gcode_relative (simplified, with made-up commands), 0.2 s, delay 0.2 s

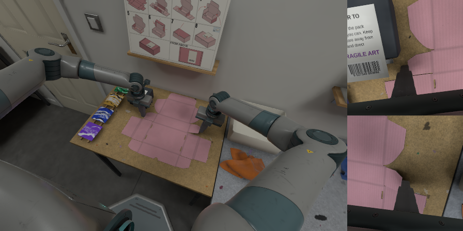R 631 -219 36, 0 14 -99, 0 -99 -14, 0. L 626 137 12, 0 0 -100, 1 -100 0, 0. Base. Camera 163 -218 791, 54 19 -82, 35 -94 1

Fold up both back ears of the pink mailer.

T1 G91 G1 X0.1 Y21.9 Z4.6 A-3.0 B-0.1 C0.0 S0.0
T2 G91 G1 X0.0 Y0.0 Z0.0 A0.0 B0.0 C0.0 S0.2
M100 (base) 0.0 0.2 0.1
